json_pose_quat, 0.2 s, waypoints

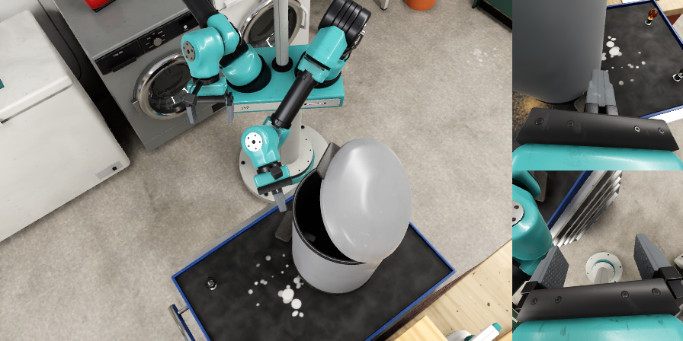R 517 -210 294, 50 0 -87, -8 -100 -5, 94. L 740 -31 174, 85 28 -45, 24 -96 -15, 0. Camera 1173 -33 1227, -46 -6 -89, 2 100 -7
{"right": {"position": [0.517, -0.210, 0.294], "rotation": [0.014, -0.965, 0.043, -0.258], "gripper": 0.094}, "left": {"position": [0.740, -0.031, 0.174], "rotation": [0.127, -0.848, -0.064, -0.510], "gripper": 0.000}}

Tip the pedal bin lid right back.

{"left": {"position": [0.737, -0.026, 0.267], "rotation": [0.156, -0.792, -0.132, -0.576]}}
